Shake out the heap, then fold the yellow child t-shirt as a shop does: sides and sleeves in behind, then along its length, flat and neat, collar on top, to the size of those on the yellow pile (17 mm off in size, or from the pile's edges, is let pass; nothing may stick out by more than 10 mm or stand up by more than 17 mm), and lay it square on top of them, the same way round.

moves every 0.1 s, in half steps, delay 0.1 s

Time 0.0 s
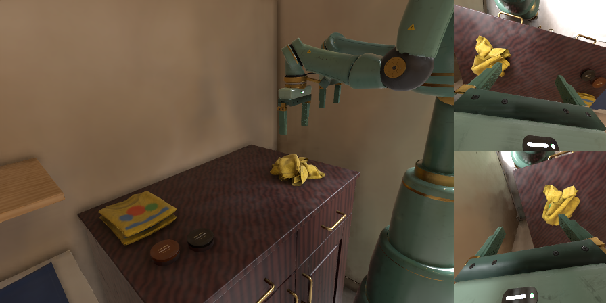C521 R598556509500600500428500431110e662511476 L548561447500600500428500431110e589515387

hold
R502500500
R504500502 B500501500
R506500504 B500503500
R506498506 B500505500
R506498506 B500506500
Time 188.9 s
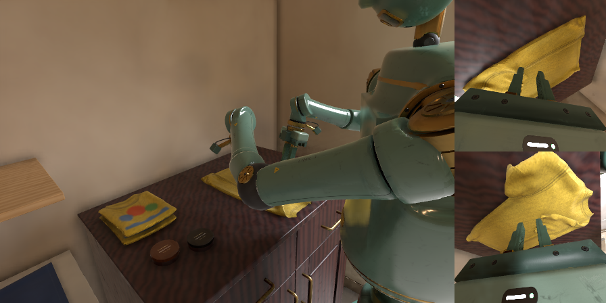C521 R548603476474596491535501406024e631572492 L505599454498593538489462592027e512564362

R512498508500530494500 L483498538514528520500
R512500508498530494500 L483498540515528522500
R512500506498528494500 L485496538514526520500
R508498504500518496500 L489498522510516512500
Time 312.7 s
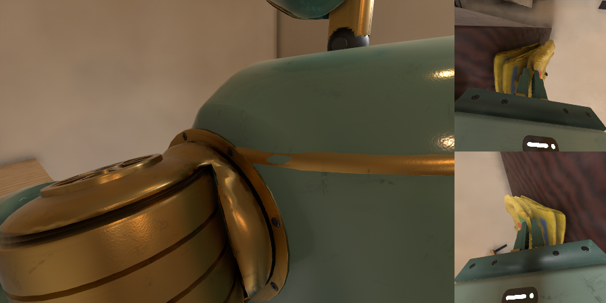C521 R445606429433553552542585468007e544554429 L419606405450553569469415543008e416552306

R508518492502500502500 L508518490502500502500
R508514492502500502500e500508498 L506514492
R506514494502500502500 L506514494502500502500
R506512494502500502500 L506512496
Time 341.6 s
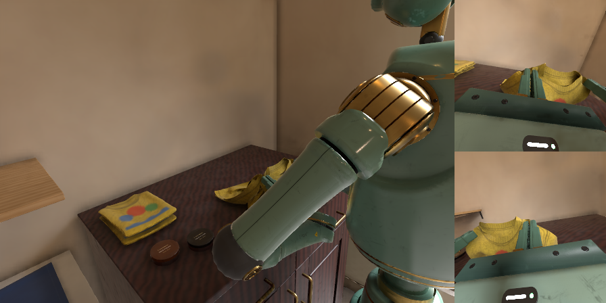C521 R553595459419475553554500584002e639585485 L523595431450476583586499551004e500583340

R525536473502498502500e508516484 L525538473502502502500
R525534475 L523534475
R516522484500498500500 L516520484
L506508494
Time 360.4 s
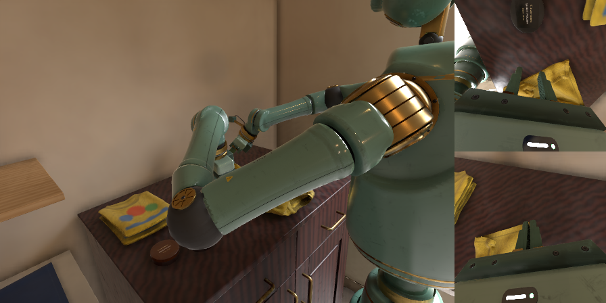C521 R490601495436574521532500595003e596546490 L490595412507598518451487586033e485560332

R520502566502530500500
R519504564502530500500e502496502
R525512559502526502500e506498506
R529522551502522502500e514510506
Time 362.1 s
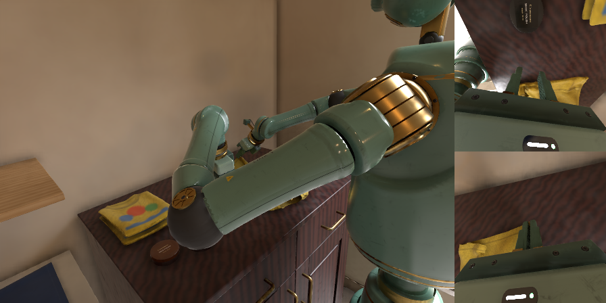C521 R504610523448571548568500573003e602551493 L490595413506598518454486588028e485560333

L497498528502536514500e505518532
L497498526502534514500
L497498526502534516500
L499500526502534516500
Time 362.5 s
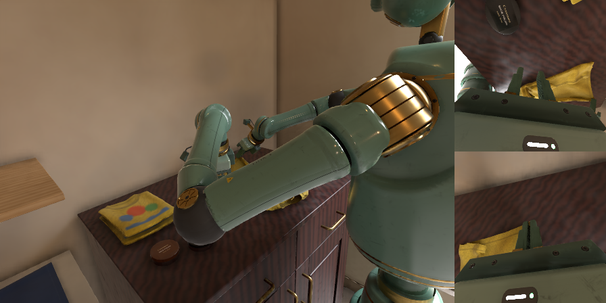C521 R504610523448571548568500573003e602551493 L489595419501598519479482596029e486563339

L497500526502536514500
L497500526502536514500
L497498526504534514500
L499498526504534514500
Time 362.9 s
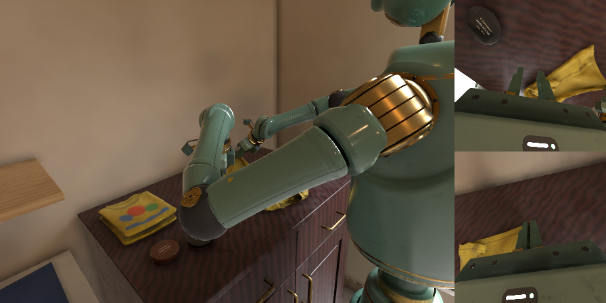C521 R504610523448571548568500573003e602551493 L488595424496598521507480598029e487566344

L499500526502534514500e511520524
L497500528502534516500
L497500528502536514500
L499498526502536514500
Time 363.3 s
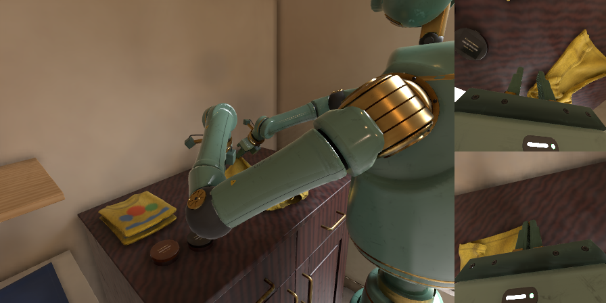C521 R504610523448571548568500573003e602551493 L487595430491597524533480592029e489569349

L499498526502534514500
L499498526504534514500
L497500528504534514500
L497500528502534516500
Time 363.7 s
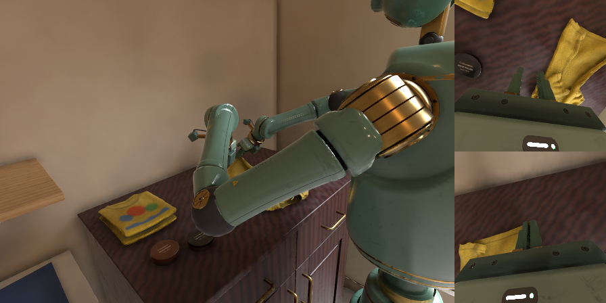C521 R504610523448571548568500573003e602551493 L487595436489595528557483580029e490571353

L499498526502536516500
L499498526502536514500e514514518
L499498526502534514500
L499498528504534514500
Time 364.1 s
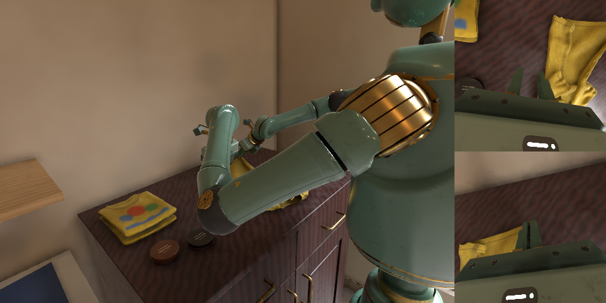C521 R504610523448571548568500573003e602551493 L486595442486594533577489562029e492574357

L499498528504536514500
L499500526502534514500
L499500530504530514500
L497508546508512512500
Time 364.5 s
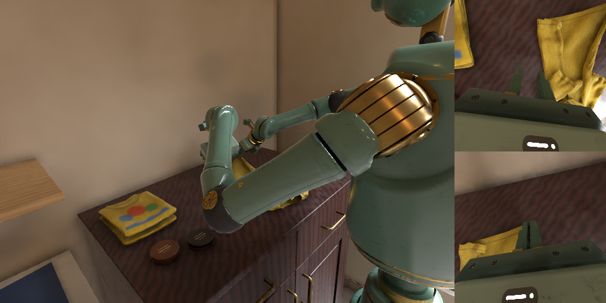C521 R504610523448571548568500573003e602551493 L485595448486592538591497541029e494575360

L493516564512492510500
L492520572514480510500
L490520574514478510500
L490520574516478510500
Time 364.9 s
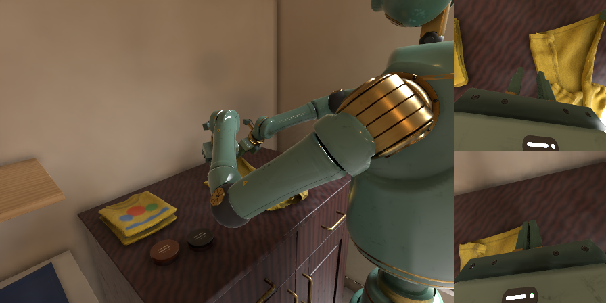C521 R504610523448571548568500573003e602551493 L484598460479588544591501541029e498577368

L490520574516478510500
L490518572516478510500
L490518572516478508500
L490520572516478508500
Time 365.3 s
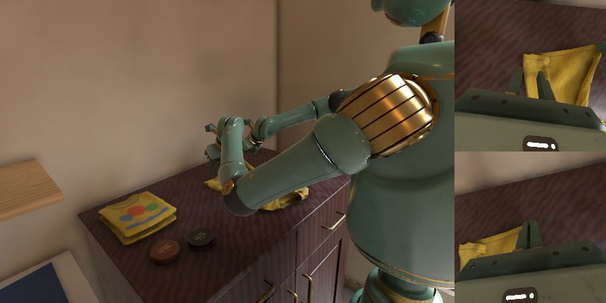C521 R504610523448571548568500573003e602551493 L481603475467581548584502554029e504577379

L492518568516480510500
L495510542512486508500
L498500516
L500498500502498500500
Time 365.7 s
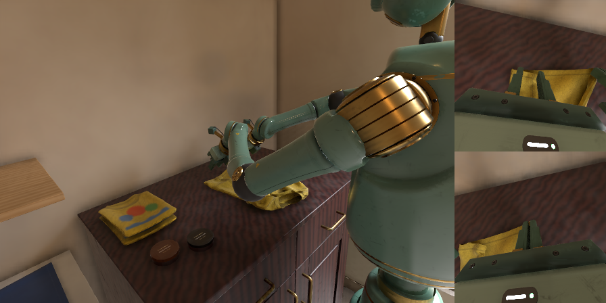C521 R504610523448571548568500573003e602551493 L480606488457575550577501564029e510575389

hold
hold
L500502500500500500504
L502516506500496500500
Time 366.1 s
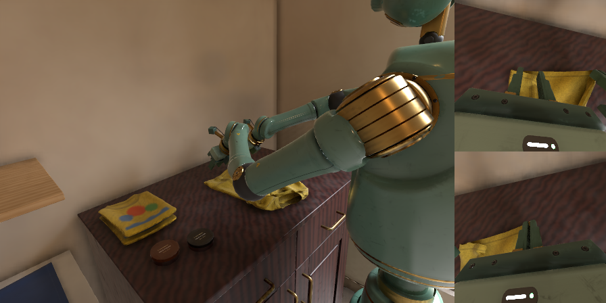C521 R504610523448571548568500573003e602551493 L480606488456574551576500565029e510575389

L506532514500494500500
L510540518500494500500
L508540516500494500500
L506534510502496500500
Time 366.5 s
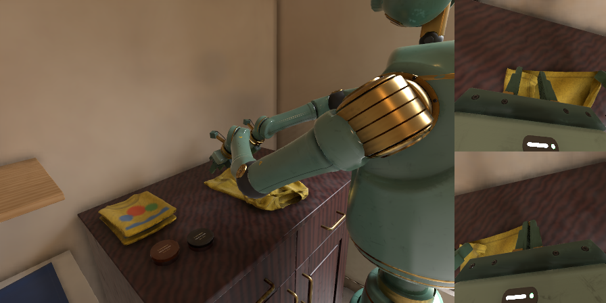C521 R504610523448571548568500573003e602551493 L480612491455574549574500568033e513575392

L502528504
L502526500
L502524500
hold
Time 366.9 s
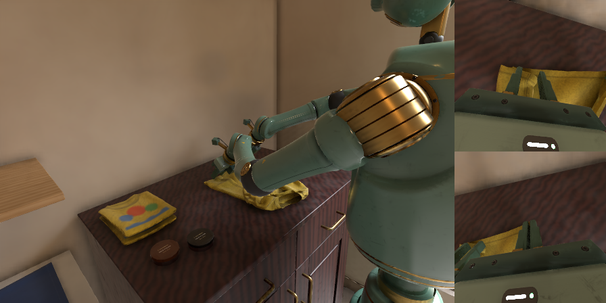C521 R504610523448571548568500573003e602551493 L481619492454574549572500569033e515575394

L500504498
hold
hold
L500498500500500500497
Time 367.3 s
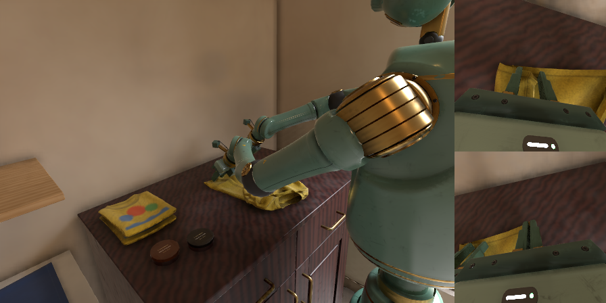C521 R504610523448571548568500573003e602551493 L481621492454574549572500569033e515576394

hold
L502498500500500500497
hold
L502500498500500500497
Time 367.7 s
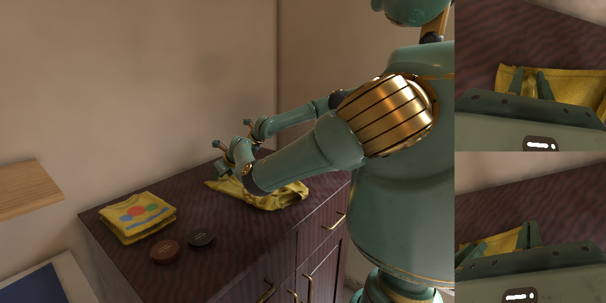C521 R504610523448571548568500573003e602551493 L481621492454574549572500569027e515575394

hold
L500500500500500500497
L500498500
L500498500500500500497
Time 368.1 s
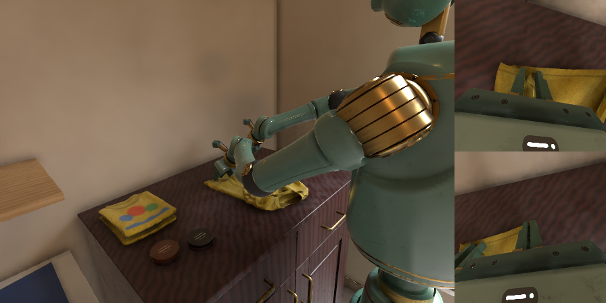C521 R504610523448571548568500573003e602551493 L481621492454574549572500569021e515576394

hold
L500498500500500500497
hold
L502498498500500500497
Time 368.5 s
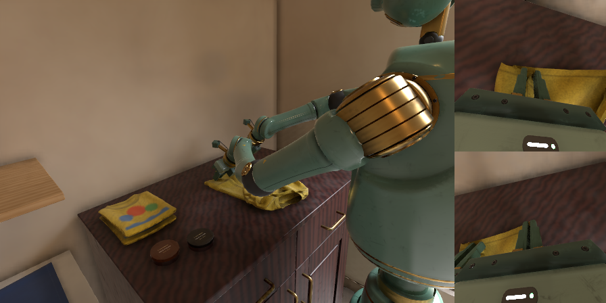C521 R504610523448571548568500573003e602551493 L481621493454574549572500569015e515575394

hold
L500500498500500500497
hold
L500500500500500500497
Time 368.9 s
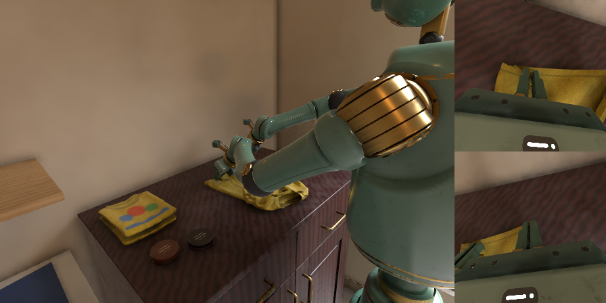C521 R504610523448571548568500573003e602551493 L481621492454574549572500569008e515576394

hold
hold
hold
L496482496
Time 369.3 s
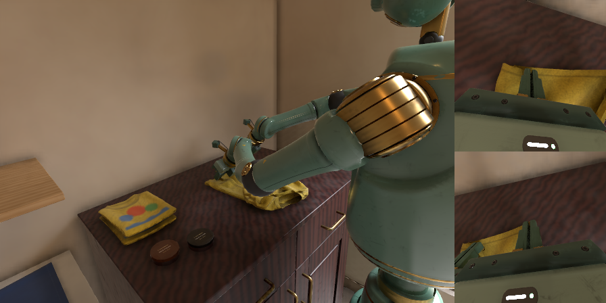C521 R504610523448571548568500573003e602551493 L481621492454574549572500569003e515575394

L492466494
L490458492
L488460490
R504492498 L482464484502502502500
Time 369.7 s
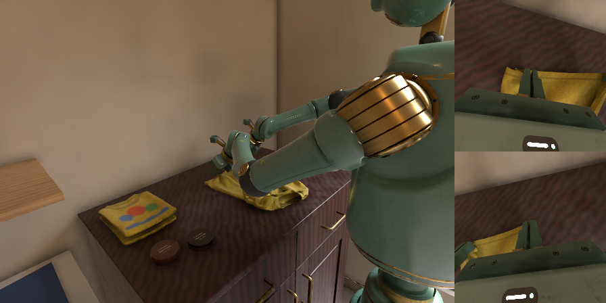C521 R504610523448571548568500573003e602551493 L479615491454574549572500569003e513575392

R506484496 L471468479502502504500
R506478494 L469472475502504504500
R506478494 L469472475504504504500e479506470
R506478494 L469472475504504504500e479506470
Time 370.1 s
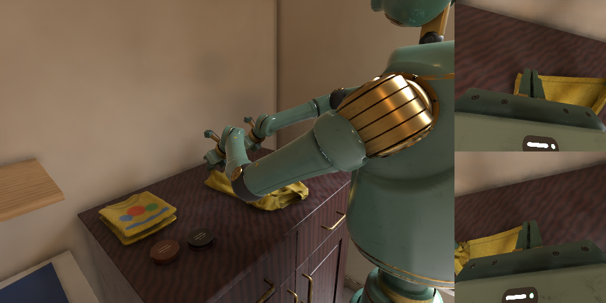C521 R505607523448571548568500573003e604550494 L474608487453572551574500567003e509575388

R508478494 L469472475504506502500e477502471
R512476492502496502500 L473470475504506504500
R514470492504494504500 L479468474504506504500
R516468490504494506500 L485468474506508504500
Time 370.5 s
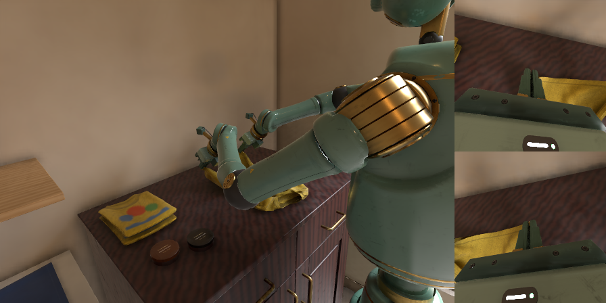C521 R507602521447570548567500574003e606548496 L468602482454570555577500564003e504576381

R514470490504494506500 L487470474506508504500
R508482494 L492484482
R504494498
L500498500
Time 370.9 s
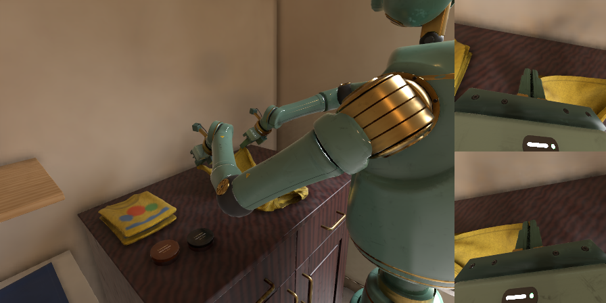C521 R509597520443567548565500576003e611546499 L466598477455567559579500561003e501576375

hold
hold
hold
hold
hold
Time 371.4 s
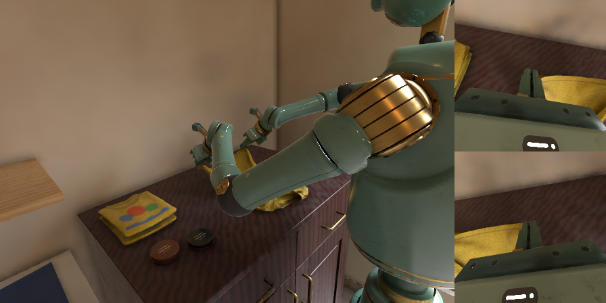C521 R509598520443567548565500576003e611546499 L466597477455567559579500561003e500576375

R512480490502496502500 L512480490502502504500
R524460479504494506500 L524460479506506506500
R529448475506494508500 L527450473506506506500
R529448475506494506500 L527450473506506504500
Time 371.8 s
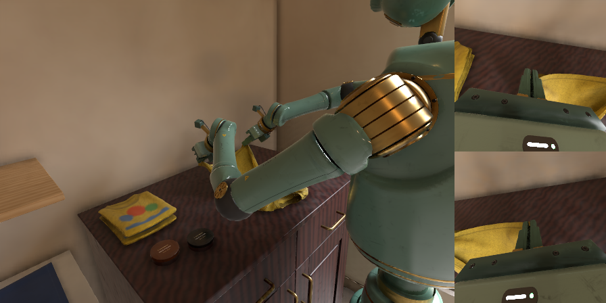C521 R512593517440565547562500578003e615545501 L469592475454564562581500559003e500577372

R527450477504494506500 L525452475506506504500
R525450477504492506500 L525452475508506504500
R525440477506490508500 L523442475508508506500
R525430477506490510500 L523432475510510506500
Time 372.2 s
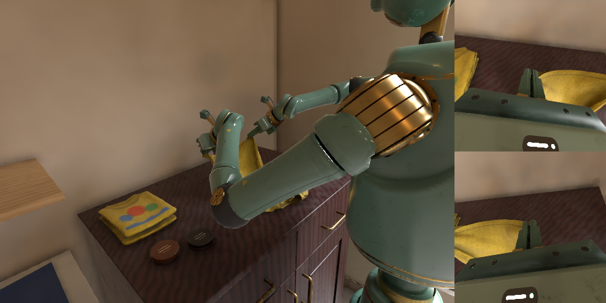C521 R518582512435560547558500581003e623541504 L474582470455560567583500556003e498577366

R523428477506490512500 L523426475510512506500e485490478
R521426477506488512500 L523426475510512506500e486490480
R523426477506488510500 L523428475510512506500e484486480
R523428475506488510500 L521426475512512506500e484484480
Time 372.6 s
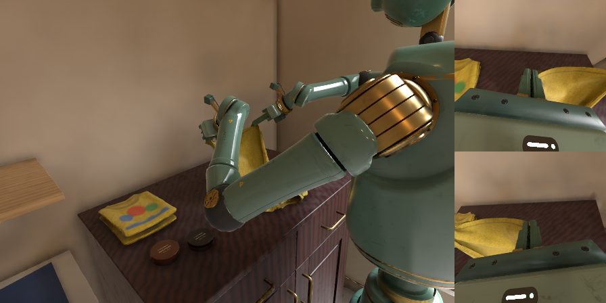C521 R523567508427552544552501586003e631536507 L479567465459552574587500549003e495575362

R523428475506488512500 L521426475512512506500
R523426475506488512500 L521426473510512506500
R523426475506488510500 L523428475510512506500
R523426477506488510500 L523426475512512504500
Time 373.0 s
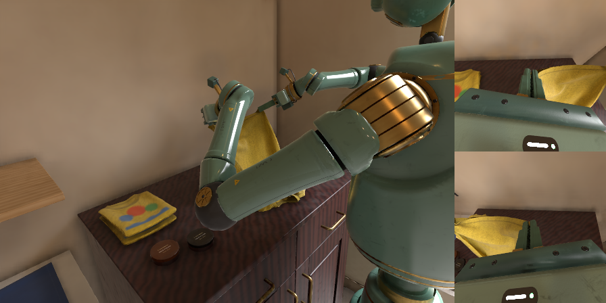C521 R528552503420544539544500590003e639531508 L484552459463545582591500541003e491571358

R522422479504488512500 L521420477512514504500e484474492
R520412480504486512500 L519412478512514504500
R520408480502484510500 L520408480510514504500
R522408479502484510500 L520408480510516502500
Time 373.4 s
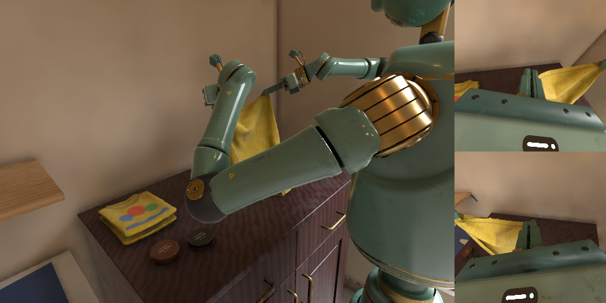C521 R533535498413537533535500594003e646526508 L488535455470536588595500532003e487565356

R522408479502484512500e536464493 L519408478512516502500e482460500
R520408480504484512500 L519408478512516502500e484462500
R520408480504484512500 L519408478512516504500e486458502
R520410480502486512500 L520408480512516504500e486454502
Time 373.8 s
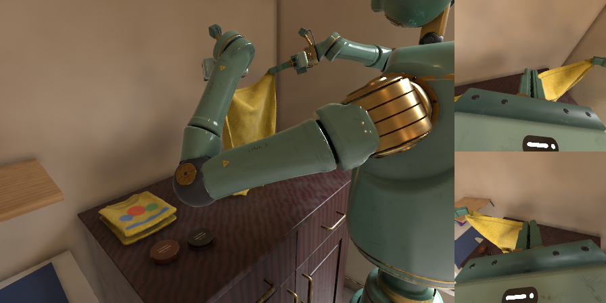C521 R536519494408530524526501597003e653518507 L492519451479530593597499523003e483556355

R522410479502486512500 L521408477512516502500e488456504
R520414482502486510500 L520414480510514502500e488458504
R514444488502490506500 L512446486506510502500e494474504
L504480494
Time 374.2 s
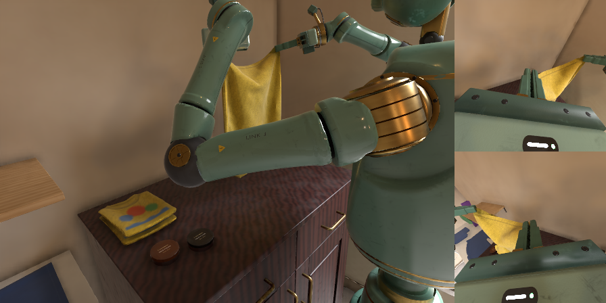C521 R541498490403521514515500599003e658513505 L496498446489521597599500511003e480546356

R500498500
hold
hold
R502488498 L502488500
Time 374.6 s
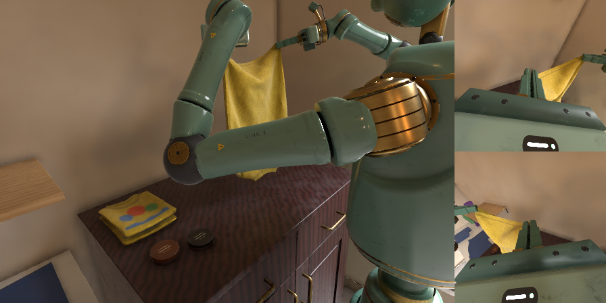C521 R541497490403521514514500599003e658512504 L496498446490521597600500510003e480545356

R500474498 L502474500
R500476498 L500476498
R498492502 L498492500
R477548525 L477548525
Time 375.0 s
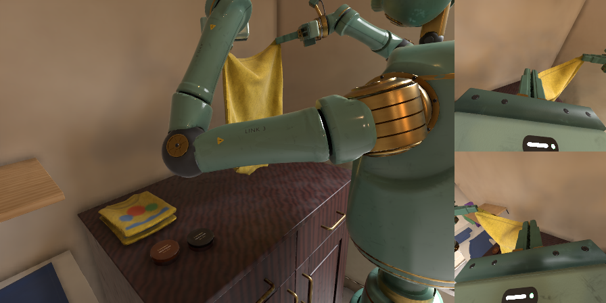C521 R541494490403521514514500599003e658510504 L496494446490521597600500510003e480542357

R449606553 L449606555
R451600551 L451600551e528592505
R481544522 L478544521e514542504
R533446467 L533446465e486460496
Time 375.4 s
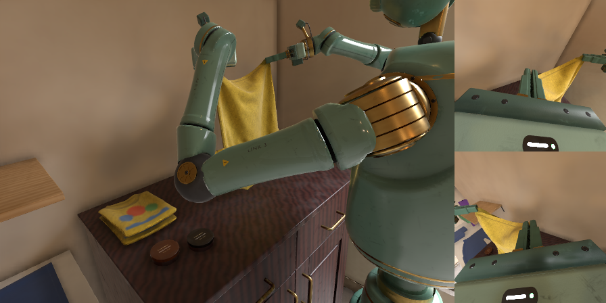C521 R533510499403522514514500599003e654518506 L488510455491521597600500509003e483556358

R576370422 L574370420e466386487
R568382428 L566382428e474390491
R529454467 L529454469
R467552533 L469552535
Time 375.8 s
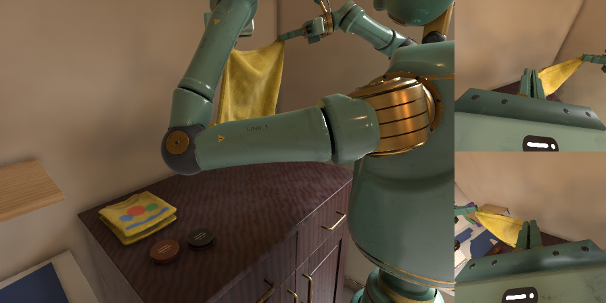C521 R544492487403520514514500599003e659510504 L499492443490520597599501510003e479541357

R424626578 L426626580
R434616568 L434616570
R475550527 L475550527
R535444465 L533444463e488464500
